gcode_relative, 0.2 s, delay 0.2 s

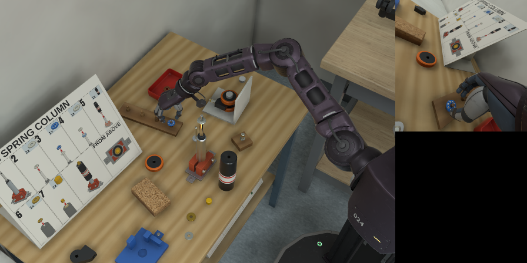R 295 -655 58, 0 0 -100, 91 -41 0, 31, tips 12 18 105, 20 61 105, 5 61 105, -8 34 55, -18 33 50. Base. Camera 752 194 1283, -33 -50 -80, -83 55 0

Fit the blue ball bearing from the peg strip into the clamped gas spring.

G91 G1 X-0.4 Y-1.1 Z0.4 A0.0 B0.0 C0.0 S31.0
